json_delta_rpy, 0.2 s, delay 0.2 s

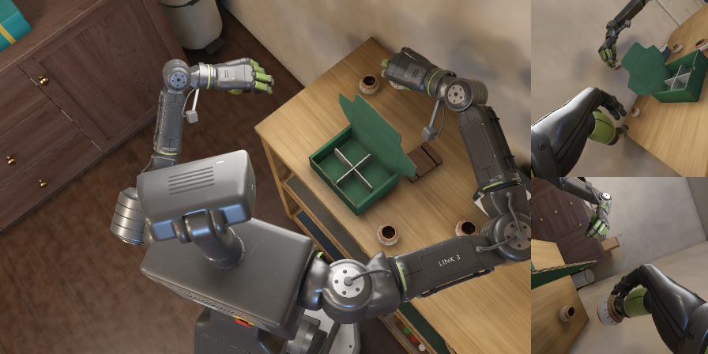R 575 -148 279, 50 35 -79, -1 92 40, 0, tips 16 39 124, 24 53 125, 6 51 125, -10 43 56, -22 42 51. L 487 156 191, 37 -40 -84, -23 83 -50, 16, tips 15 -31 124, 24 -62 125, 6 -62 125, -10 -40 66, -21 -39 60. Base. Camera -139 -292 1450, 30 26 -92, 37 -92 -14

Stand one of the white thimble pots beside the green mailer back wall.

{"right": {"position": {"x": -39.5, "y": 10.2, "z": 17.4}, "rotation": {"roll": -2.9, "pitch": -2.4, "yaw": 2.5}}, "left": {"position": {"x": -0.3, "y": -0.3, "z": 0.2}}}
